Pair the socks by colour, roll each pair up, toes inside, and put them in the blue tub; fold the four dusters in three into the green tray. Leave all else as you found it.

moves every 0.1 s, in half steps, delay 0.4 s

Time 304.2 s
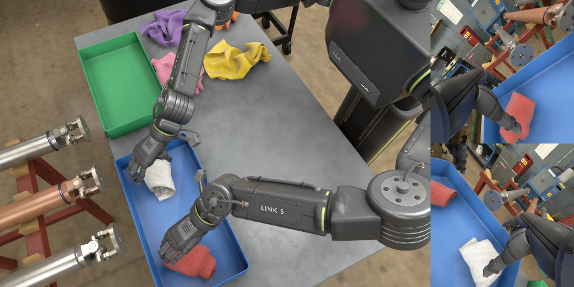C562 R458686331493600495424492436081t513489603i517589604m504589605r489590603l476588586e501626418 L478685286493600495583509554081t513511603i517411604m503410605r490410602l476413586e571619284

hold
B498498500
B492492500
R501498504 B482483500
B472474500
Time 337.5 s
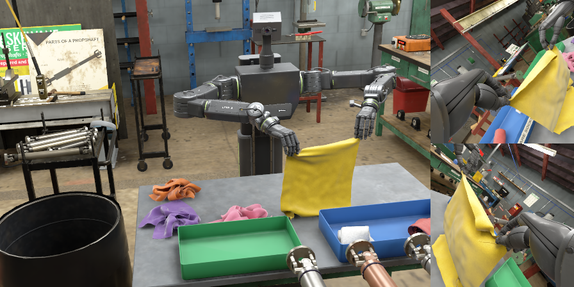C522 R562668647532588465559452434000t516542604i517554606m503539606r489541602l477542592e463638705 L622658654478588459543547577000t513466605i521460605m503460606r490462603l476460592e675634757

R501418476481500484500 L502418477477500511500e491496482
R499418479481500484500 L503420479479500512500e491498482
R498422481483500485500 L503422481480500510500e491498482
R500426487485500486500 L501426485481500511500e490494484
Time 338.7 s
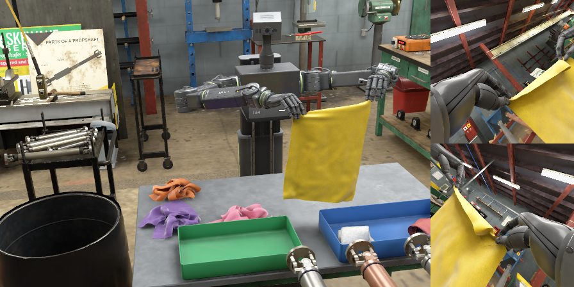C522 R563629632552563442542422453000t516543604i517554606m503539606r489541602l477542592e466634704 L624619639464563431530578555000t513466605i521460605m503460606r490462603l476460592e671630749

hold
hold
R496500503 L496498505
hold
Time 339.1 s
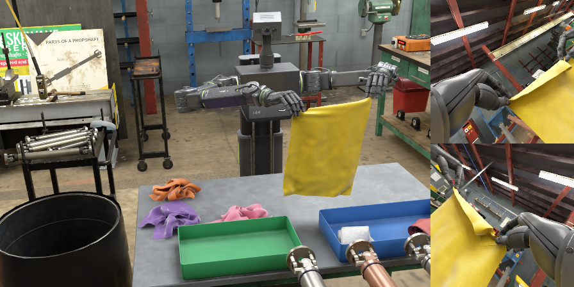C522 R563628632553562441541421454000t516543604i517554606m503539606r489541602l477542592e466634704 L624617639463562430530579554000t513466605i521460605m503460606r490462603l476460592e671630749

L494498504
hold
hold
hold
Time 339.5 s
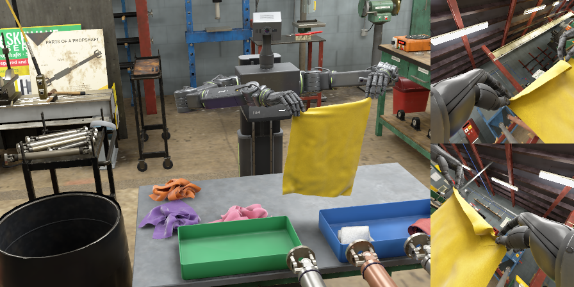C522 R563628632553561441541421454000t516543604i517554606m503539606r489541602l477542592e466634704 L624617639463562430530579554000t513466605i521460605m503460606r490462603l476460592e671630749

hold
L498498504
hold
hold
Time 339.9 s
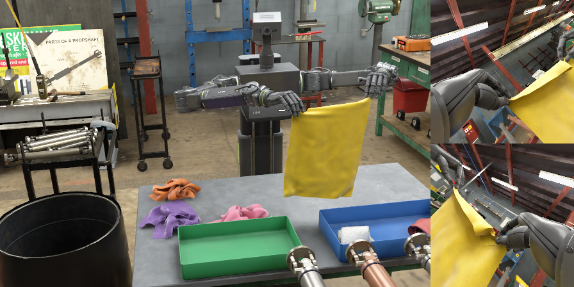C522 R563628632553561441541421454000t516543604i517554606m503539606r489541602l477542592e465634704 L623617639463562430530579554000t513466605i521460605m503460606r490462603l476460592e671630749

hold
hold
hold
hold
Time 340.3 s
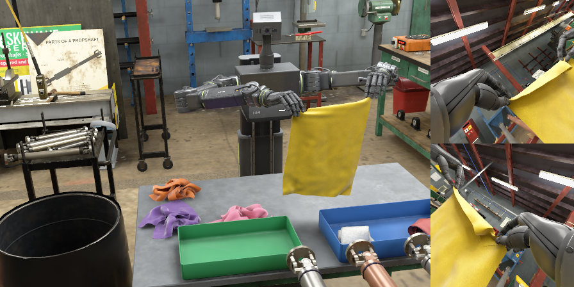C522 R563628632553561441541421454000t516543604i517554606m503539606r489541602l477542592e465634704 L623617639463562430530579554000t513466605i521460605m503460606r490462603l476460592e671630749

hold
hold
hold
hold
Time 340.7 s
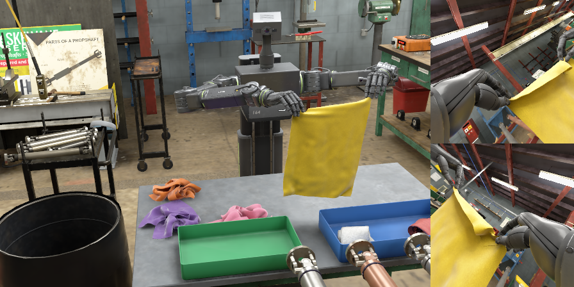C522 R563628632553561441541421454000t516543604i517554606m503539606r489541602l477542592e465634704 L623617639463562430530579554000t513466605i521460605m503460606r490462603l476460592e671630749

hold
hold
hold
R500512509502500501500 L500512509502500501500
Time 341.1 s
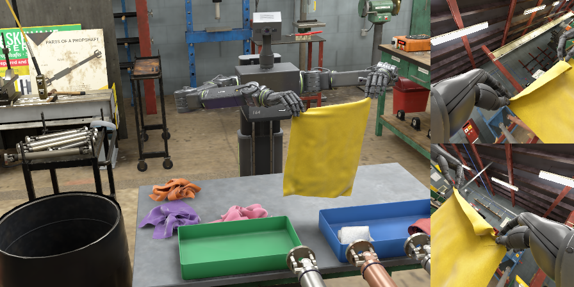C522 R563628632553561441541421454000t516543604i517554606m503539606r489541602l477542592e465634704 L623617639463562430530579554000t513466605i521460605m503460606r490462603l476460592e671630749

R502526514503502504500 L504526515504500500500
R504538520505502504500 L506540521505502498500
R505542522505502504500 L506544525505502498500
R504546529506500505500 L502546528508502497500
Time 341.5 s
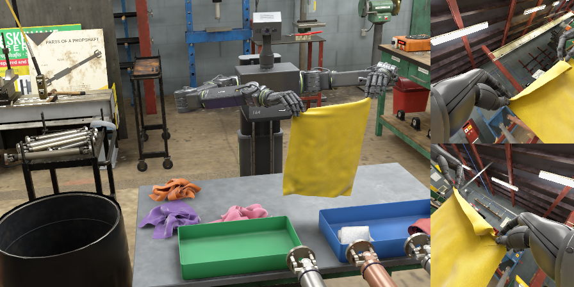C522 R563628632553561441541421454000t516543604i517554606m503539606r489541602l477542592e465634704 L623617639463562430530579554000t513466605i521460605m503460606r490462603l476460592e671630749

R500548531507500508500 L498550532511500496500
R498550537509500509500 L495550538512500493500
R497552543511500510500 L494550544512500493500
R497554547513500511500 L493552546513500491500e513500533
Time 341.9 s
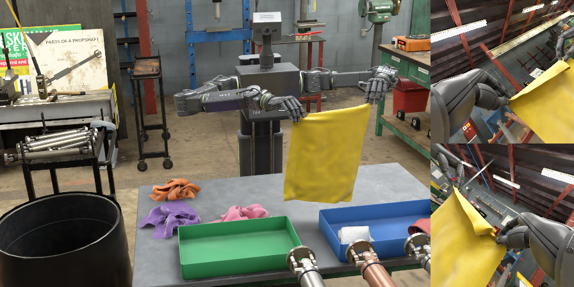C522 R564634635551564442542423452000t516543604i517554606m503539606r489541602l477542592e465637704 L624624642463564433530577556000t513466605i521460605m503460606r490462603l476460592e673632752

R496554549514500511500 L494554548515500492500e511498532
R497554552515498514500 L492554552518500491500
R495556556515498514500e490496506 L492554556519500489500
R496554558515500514500e488496505 L492554558519500489500
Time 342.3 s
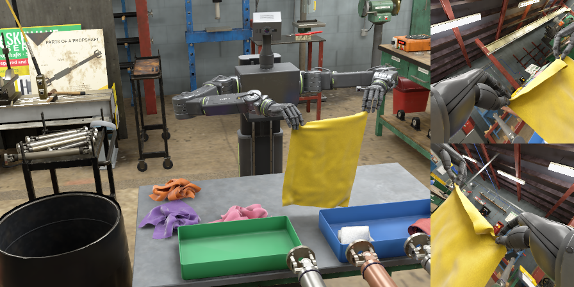C522 R564643641547570446546428448000t516543604i517554606m503539606r489541602l477542592e463640705 L624634649466570437533572562000t513466605i521460605m503460606r490462603l476460592e675634757

R495554560515500514500e493496505 L491554560520502490500
R494554562517500515500 L491554560520502490500
R494558562517500515500 L491556560520502490500
R495556560517500515500 L491556560519500489500
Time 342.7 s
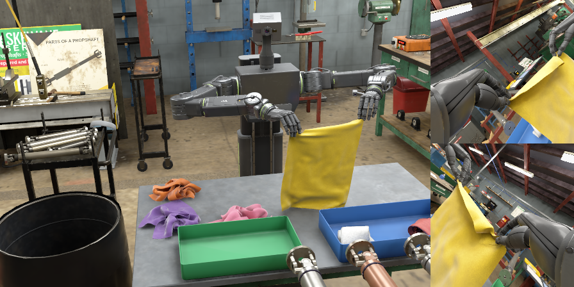C522 R563653650542577452552437442000t516543604i517554606m503539606r489541602l477542592e461641707 L624644657470577444536563568000t513466605i521460605m503460606r490462603l476460592e677634763

R493556559517500515500 L491556560520500490500
R493556559517500515500 L491554560520500490500
R492556558517500515500 L490554557521500488500
R494554557517500515500 L488552556521500488500
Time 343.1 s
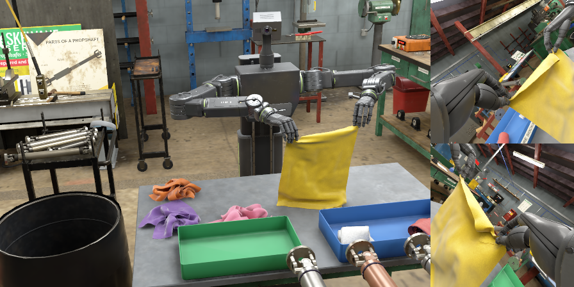C522 R562663661535585460556447437000t516543604i517554606m503539606r489541602l477542592e459641707 L622654668474585454540553575000t513466605i521460605m503460606r490462603l476460592e679635770

R493552555517500515500e507500495 L489552555521500488500
R494550553517500515500 L490550553520502490500
R495548551517498515500 L492548549519502489500
R494546548515498514500 L492546547518500491500
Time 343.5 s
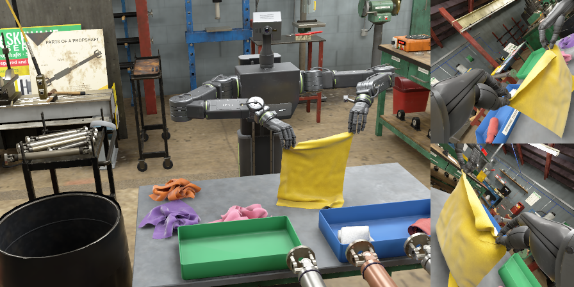C522 R561673671527591469560459432000t516543604i517554606m503539606r489541602l477542592e459643707 L621664678480591464543541580000t513466605i521460605m503460606r490462603l476460592e680637775

R493544546514500513500 L491544545516500490500
R495542542514500511500 L492542543515500492500
R496538540513500511500 L493538541515500492500
R495536538513500511500 L493534537514500494500
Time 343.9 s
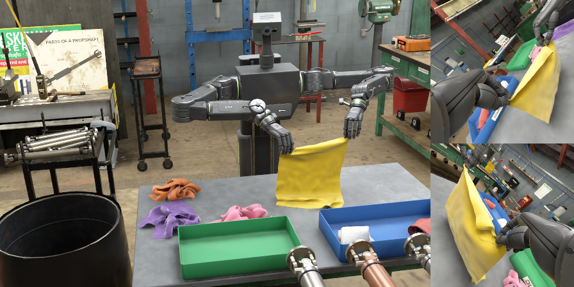C522 R560683680519596478564471429000t516543604i517554606m503539606r489541602l477542592e460643707 L620673687486596475545529584000t513466605i521460605m503460606r490462603l476460592e681639778

R495530533509500509500 L493530532512500493500
R496520522506500505500 L496520522
hold
R497502505502500501500
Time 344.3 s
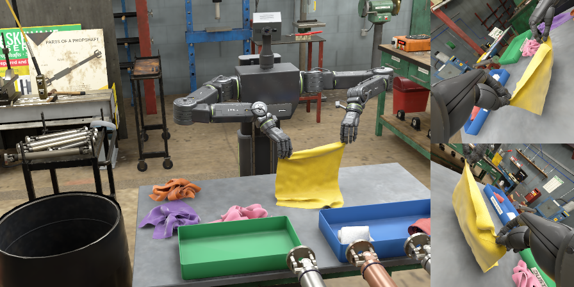C522 R559690687513598486565481427000t516543604i517554606m503539606r489541602l477542592e462645706 L619680694491598483546519587000t513466605i521460605m503459606r490462603l476460592e681641780

hold
hold
hold
hold
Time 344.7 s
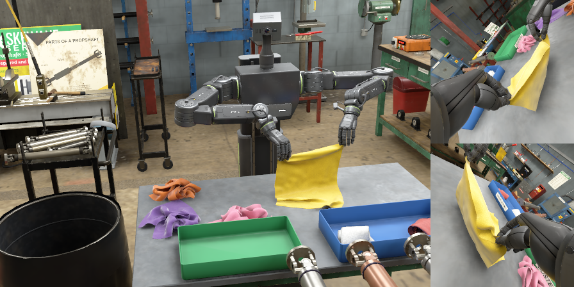C522 R559693691509599490566486426000t516543604i517554606m503539606r489541602l477542592e464647705 L619684698493599488547514587000t513466605i521460605m503459606r490462603l476460592e681641781

R497500501
R498500499
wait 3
R499484488495500497500 L502484487496500503500
R502470474492500494500e495482502 L503470470491500505500
R502456459487500489500 L506456456486500506500
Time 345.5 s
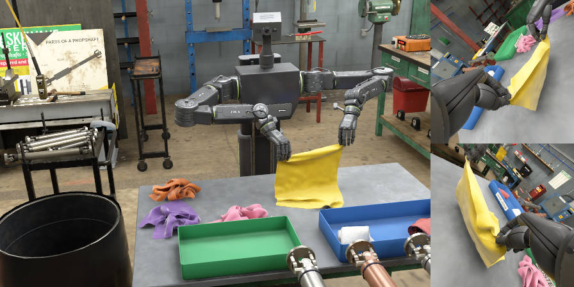C522 R559694691509599490566486426000t516543604i517554606m503539605r489541602l477542592e464647705 L619684698493599488547514587000t513466605i521460605m503459606r490462603l476460592e681641781

R502448450486500487500 L504448451483500507500
R502442445485500486500 L506442447482500509500
R504438442483500485500 L506440443481500511500
R506434438483500485500 L508436437480500510500e494482471
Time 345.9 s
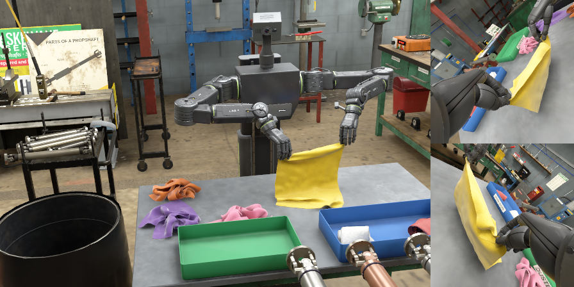C522 R559691688511598487566483427000t516543604i517554606m503539605r489541602l477542592e463646705 L619681695491598485546517587000t513466605i521460605m503459606r490462603l476460592e681641780

R505432436481500484500 L507434435477500511500e493480468
R504428433480500481500 L509428431475500510500
R503424430478500481500 L507426430474500512500
R504422428478500481500 L508424428476500513500
